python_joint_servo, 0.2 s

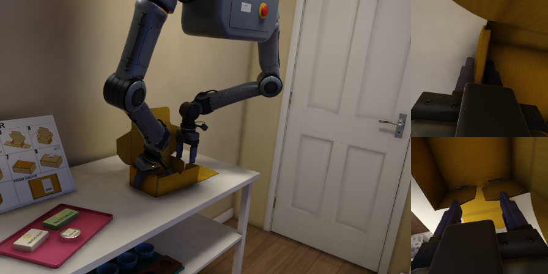R joints -7 23 -37 92 -37 -68 -13, 261 -142 89, 1 0 -100, 100 -2 1, 68. L joints 5 22 -78 76 23 -49 60, 284 92 29, 42 1 -91, 0 -100 -1, 23. Torso joints 737. Base. Camera -756 1009 610, 60 -75 -26, -76 -64 9
right.servo_j([-0.118, 0.403, -0.648, 1.608, -0.653, -1.180, -0.219])
right.gripper.move(0.068)
left.servo_j([0.086, 0.387, -1.355, 1.330, 0.406, -0.850, 1.054])
left.gripper.move(0.023)
torso.move(0.737)
base.move(0.000, 0.000, 0.000)

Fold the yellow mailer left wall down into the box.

right.servo_j([-0.116, 0.404, -0.653, 1.605, -0.647, -1.177, -0.220])
left.servo_j([0.088, 0.383, -1.360, 1.323, 0.412, -0.847, 1.052])
left.gripper.move(0.028)
